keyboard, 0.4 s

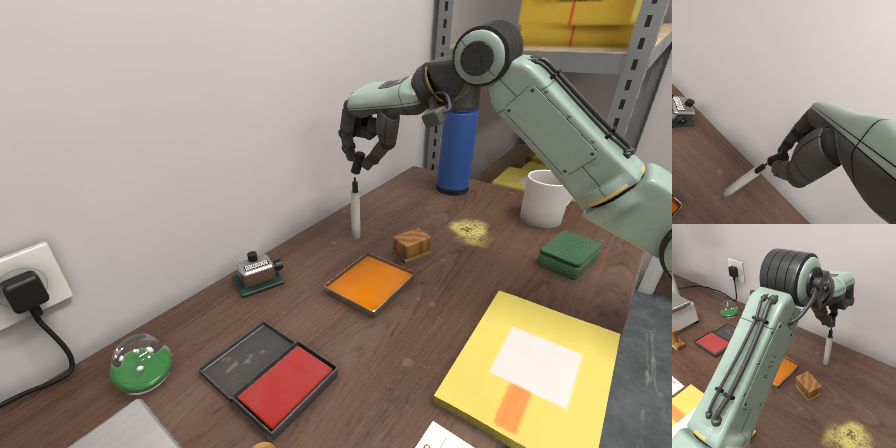R 33 234 650, -21 92 32, -81 -35 47, 4, tips 21 40 148, 22 71 150, 8 55 76, -13 52 67. Camera 1204, -2 49 87, 100 4 0

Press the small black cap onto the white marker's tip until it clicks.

> f14 s1 i1 j1 x4
